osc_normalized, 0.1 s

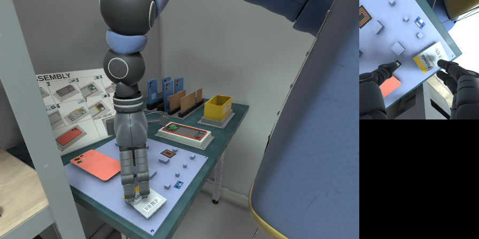R 414 228 63, 0 0 -100, -85 53 0, 98, tips 0 -66 177, 15 54 178, -15 56 178. Camera 96 413 366, 63 -67 -39, -73 -68 1

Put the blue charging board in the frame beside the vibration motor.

[-0.016, -0.025, 0.001, 0.001, 0.000, 0.058, -0.05, 0.000, 0.015, 0.000, 0.000, -0.019, -0.024, 0.000, -0.019, -0.018]
